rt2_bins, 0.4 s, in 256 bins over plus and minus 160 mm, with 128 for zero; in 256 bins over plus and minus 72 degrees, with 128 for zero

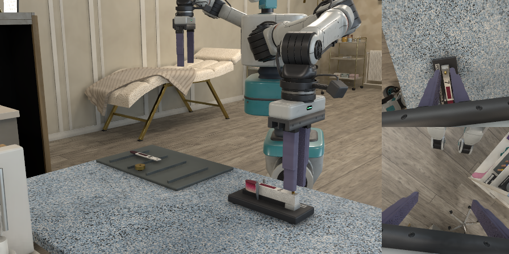R 372 -20 234, 0 0 -100, 0 100 0, 128. L -63 761 74, 0 0 -100, 49 87 0, 23. Camera -80 1610 387, 25 -94 -23, -97 -26 -1

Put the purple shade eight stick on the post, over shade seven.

0 128 128 128 128 128 128 0 182 92 138 128 128 128 210
